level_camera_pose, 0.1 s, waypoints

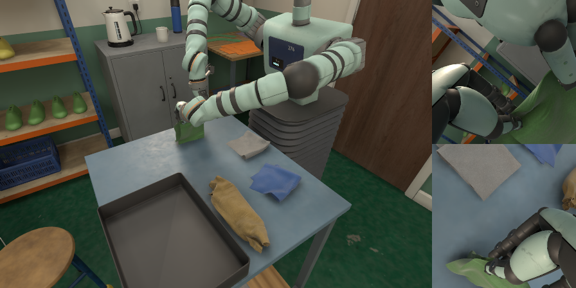R -56 467 800, -23 90 37, 48 44 -76, 0, tips 13 27 105, 17 39 105, 2 41 105. L -129 467 767, -23 90 37, 47 44 -77, 0, tips 13 -29 105, 18 -40 105, 2 -40 105. Base. Camera 576, -1 60 80, 100 1 0
R486617450477590537548544424000t500500500i500500500m500500500 L468617442477590537547544423000t500500500i500500500m500500500 B500500500

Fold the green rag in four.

R493623438478592534548540422000t503530487i498482490m503491495 L475623430479591535548540422000t503470486i498519490m502509496
